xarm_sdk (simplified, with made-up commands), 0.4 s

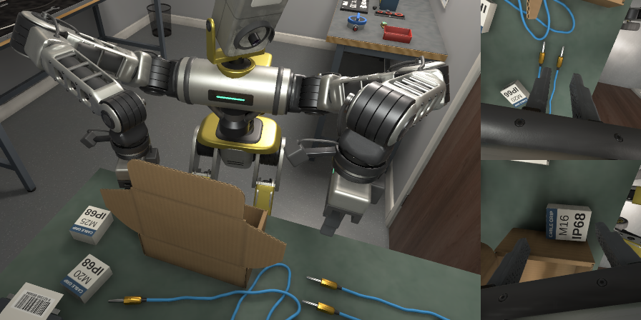R 393 -138 956, 0 0 -100, -97 -23 0, 85. L 487 232 1075, -1 -6 -100, -99 15 0, 26. Base. Camera 829 125 1495, -73 -9 -68, -16 99 4
right.set_servo_cartesian([393.2, -138.5, 956.5, -179.8, 0.0, -76.8])
right.set_gripper_position(656)
left.set_servo_cartesian([486.7, 231.7, 1074.7, 179.9, -3.2, -98.6])
left.set_gripper_position(199)
base.move(0.0, 0.0, 0.0)

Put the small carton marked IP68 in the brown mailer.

right.set_servo_cartesian([383.9, -130.9, 934.0, -179.8, 0.0, -91.4])
left.set_servo_cartesian([486.7, 231.4, 1074.8, 179.9, -3.2, -98.6])
